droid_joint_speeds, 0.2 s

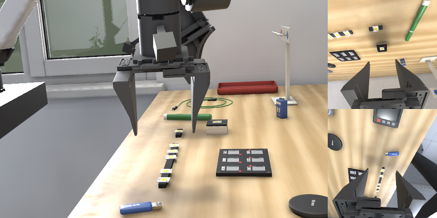R joints 12 46 62 71 82 -78, 511 -226 117, -1 14 -99, -100 1 1, 75. L joints 17 43 68 41 94 7, 567 148 129, 48 -8 -87, 17 99 0, 70. Camera 524 -793 262, -2 98 -21, 100 1 -7

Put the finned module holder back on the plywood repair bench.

done
